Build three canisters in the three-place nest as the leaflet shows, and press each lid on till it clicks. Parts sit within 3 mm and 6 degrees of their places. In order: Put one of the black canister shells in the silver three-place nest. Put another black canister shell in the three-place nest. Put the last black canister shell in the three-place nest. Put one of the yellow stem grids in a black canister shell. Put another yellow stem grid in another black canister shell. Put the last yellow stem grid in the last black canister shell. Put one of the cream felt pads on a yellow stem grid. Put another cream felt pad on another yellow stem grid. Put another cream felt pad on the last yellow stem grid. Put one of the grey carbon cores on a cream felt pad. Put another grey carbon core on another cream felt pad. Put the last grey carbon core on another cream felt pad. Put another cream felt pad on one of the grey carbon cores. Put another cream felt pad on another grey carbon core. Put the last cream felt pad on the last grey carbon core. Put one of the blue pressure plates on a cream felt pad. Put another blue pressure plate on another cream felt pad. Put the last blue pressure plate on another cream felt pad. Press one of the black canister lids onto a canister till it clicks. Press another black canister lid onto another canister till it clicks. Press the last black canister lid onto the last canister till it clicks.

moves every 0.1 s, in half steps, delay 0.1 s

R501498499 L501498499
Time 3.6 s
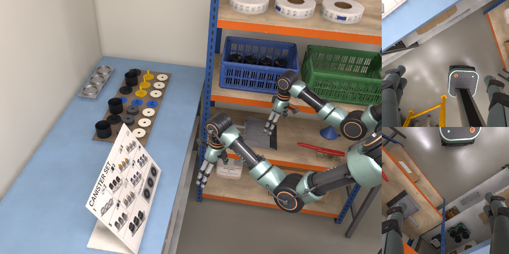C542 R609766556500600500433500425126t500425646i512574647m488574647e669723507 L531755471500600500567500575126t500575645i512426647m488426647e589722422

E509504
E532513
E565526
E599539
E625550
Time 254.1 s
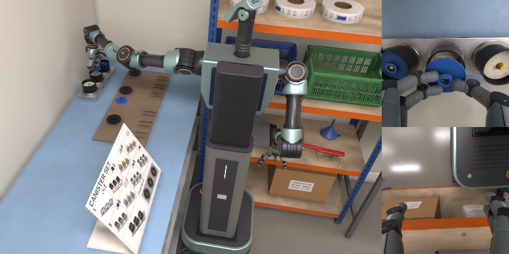C542 R631877595500600501401500517126t500425646i512574647m488574647e621776529 L372784691489599506476504403015t500518630i512482630m488489631e434730631

L501528499
L500526497
L503522500501500501500
L503514500i500502499m500501500
Lt500499500i500501500
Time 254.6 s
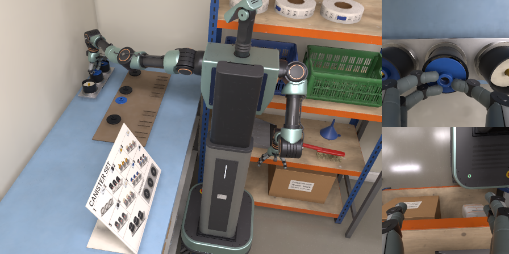C542 R631877595500600501401500517126t500425646i512574647m488574647e621776529 L371790691489599507476504403015t500518630i512482630m488489631e435732631

Lt500501500i500499500m500499500
Lt500503500i500498500m500498500
Lt500504500i500496500m500496500
Lt500505500i500495500m500495500
Li500496500m500491500
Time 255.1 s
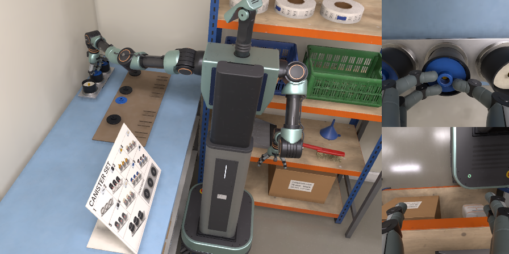C542 R631877595500600501401500517126t500425646i512574647m488574647e621776529 L371791691488599507476504403018t500519630i512481631m488488631e435732631

Li500499500
Li500501500
hold
hold
Lt500499500m500500499
hold
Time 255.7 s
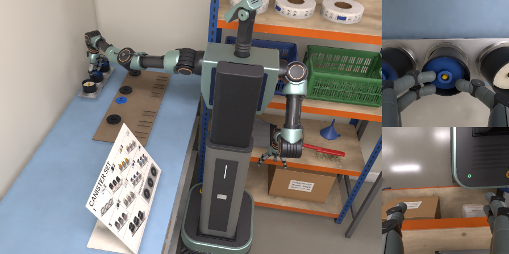C542 R631877596500600501401500517126t500425646i512574647m488574647e621776529 L371791691488599507476504403028t500523630i512478631m488478631e435732631

hold
L509484497500496500500t500501500i500498500m500498500
L517474497500490500500
L533476499500482500500
L551488501501472499500
L562498501500466497500
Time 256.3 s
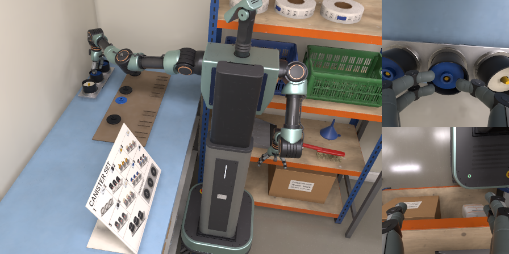C542 R631877595500600501401500517126t500425646i512574647m488574647e621776529 L376788692487599506486504401031t500524630i512476631m488477631e432732626

L569504503500462497500
L571508504500462497500
L572510503499460499500
L572510503500460497500
L569510503500460497500
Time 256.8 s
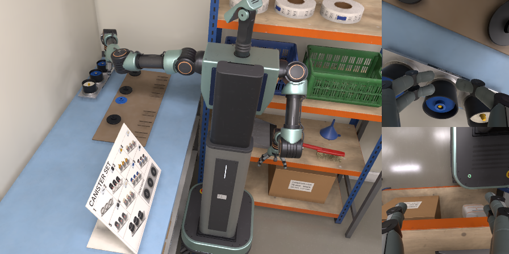C542 R631877595500600501401500517126t500425646i512574647m488574647e621776529 L394790693487599501521504402031t500524630i512476631m488477631e429727618

L559508501501466499500
L552508502501472499500
L534504501500482500500
L514500500501492499500
hold
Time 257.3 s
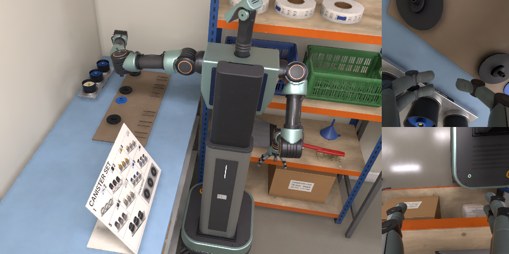C542 R631877595500600501401500517126t500425646i512574647m488574647e621776529 L406793694488599498543504410031t500524630i512476631m488477631e428727617

L500498497500500500500
hold
hold
hold
B495498500
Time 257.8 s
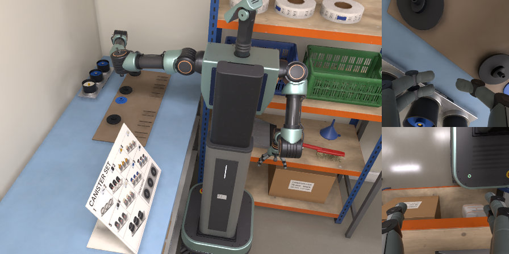C542 R631877596500600501401500517126t500425646i512574647m488574647e621776529 L406793694488599498544504410031t500524630i512476631m488477631e428727617

B484495500
L503494494 B470490500
B458486500
B448483500
B444481500
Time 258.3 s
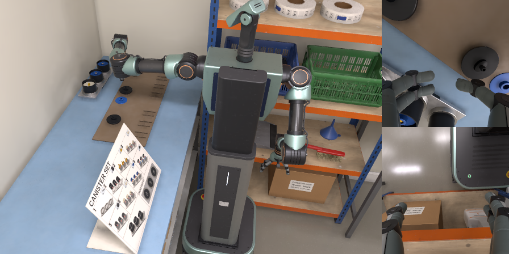C542 R633877581500600500401500517126t500425646i512574647m488574647e623776517 L409793680488599498544504410031t500524630i512476631m488477631e430725605

B443481500
B447482500
B453485499
B464488500
B478493500
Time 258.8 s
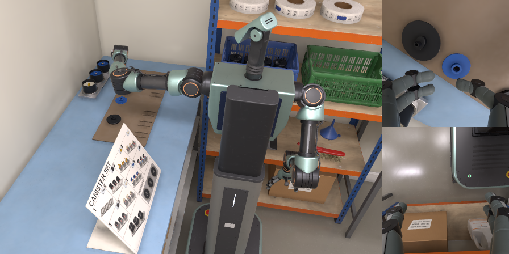C542 R637877552500600501401500517126t500425646i512574647m488574647e627776487 L413792650488599499544504410031t500524630i512476631m488477631e435726576

B491497500
hold
hold
hold
hold
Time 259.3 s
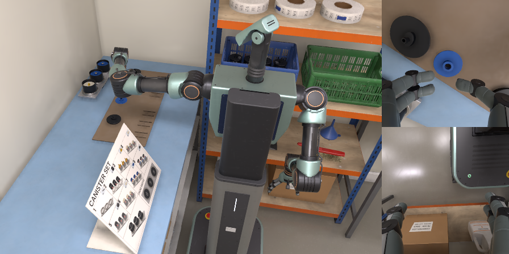C542 R638877549500600500401500517126t500425646i512574647m488574647e628776481 L414793647488599498544504410031t500524630i512476631m488477631e435726570

hold
hold
hold
hold
L500508497
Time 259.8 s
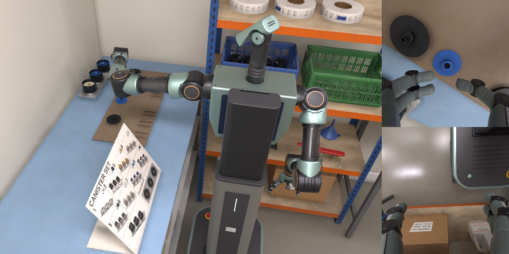C542 R638877548500600501401500517126t500425646i512574647m488574647e628776481 L414793647488599498544504410031t500524630i512476631m488477631e435726570

L501516496
L501516496
L501512496
hold
L501500499
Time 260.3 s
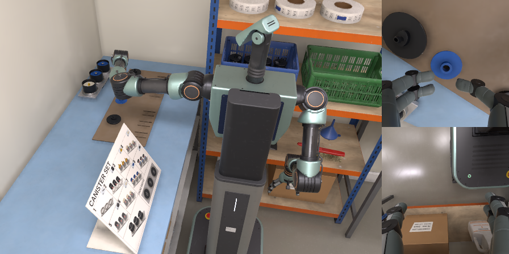C542 R638877548500600501401500517126t500425646i512574647m488574647e628776481 L414796646488599498544504410031t500524630i512476631m488477631e436729569

hold
hold
L501512499
L503526497
L503536497
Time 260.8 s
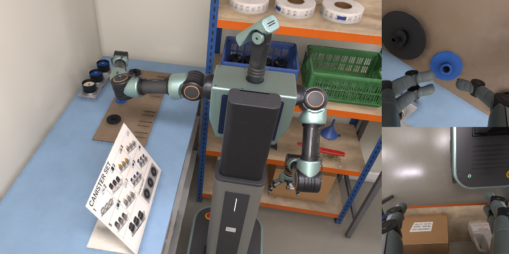C542 R638877548500600501401500517126t500425646i512574647m488574647e628776481 L414799646488599498544504410031t500524630i512476631m488477631e436730570

L501536499
L501530499
L501520499
L501508499
hold
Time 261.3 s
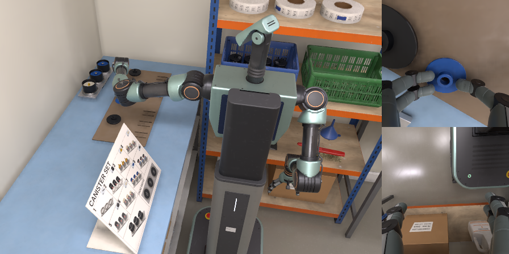C542 R638877548500600501401500517126t500425646i512574647m488574647e628776481 L414806646488599498544504410031t500524630i512476630m488477631e439738570

Lt500501500
Lt500496500i500504500m500504500
Lt500495500i500505500m500505500
Lm500505500
Lt500497500i500500501m500505500
Lt500498500i500499500m500505500
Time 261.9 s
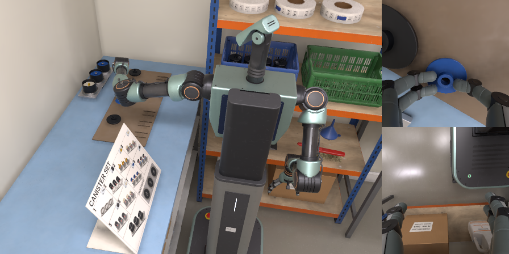C542 R638877548500600501401500517126t500425646i512574647m488574647e628776481 L414806646488599499544504410023t500520629i512479630m488481631e439738570

Lt500503500m500505500
Lm500505500
Lm500505500
Lm500505500
Lm500505500
